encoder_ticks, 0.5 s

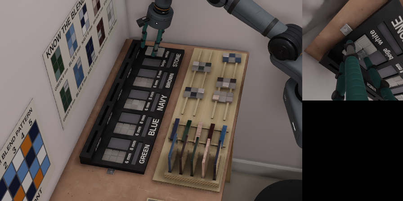R joints 57 -20 59 56 -9 61 48, 607 -453 44, 25 -7 -97, -93 25 -26, 57. Torso joints 748. Base. Camera 562 1156 1309, 3 -71 -70, -100 2 -6
2699,1826,2718,2680,1943,2738,2590,57,748,0,0,2048

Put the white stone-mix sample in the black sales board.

2724,1795,2731,2675,1950,2726,2592,54,749,0,0,2048
